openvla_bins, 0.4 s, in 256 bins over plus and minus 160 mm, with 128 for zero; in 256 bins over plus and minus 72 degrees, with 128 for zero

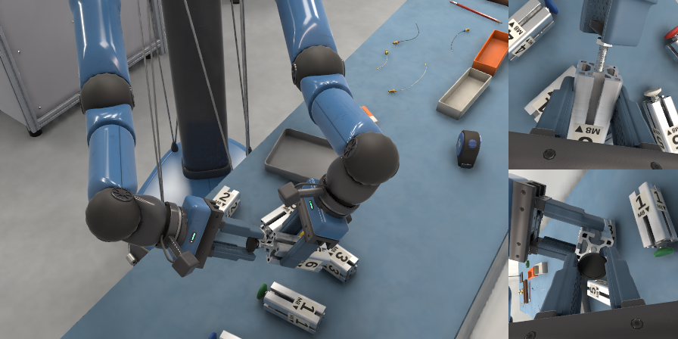R -7 117 862, 86 24 46, -36 91 20, 28. L 55 129 890, -49 65 58, -16 -72 67, 40. Camera 870, 0 -69 -73

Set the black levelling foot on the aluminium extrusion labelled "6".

128 128 128 117 124 123 118 128 128 128 128 128 128 81
